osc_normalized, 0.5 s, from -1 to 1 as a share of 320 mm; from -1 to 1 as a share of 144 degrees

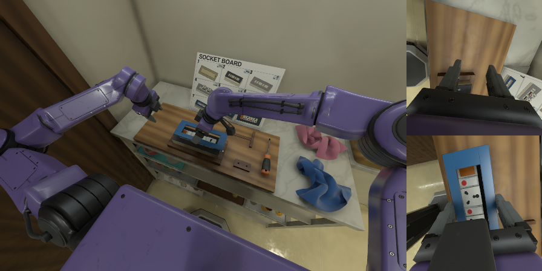R 431 172 119, 0 37 -93, 100 0 0, 85. L 431 380 149, 32 11 -94, 95 -2 32, 52. Base. Head 22 55. Camera 116 28 587, 53 21 -82, 37 -93 0

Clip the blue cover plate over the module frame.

[-0.003, 0.003, -0.006, 0.000, 0.000, 0.000, -0.55, 0.000, 0.000, 0.000, 0.000, 0.000, 0.000, -0.10, 0.000, 0.000, 0.000, 0.000, 0.000]
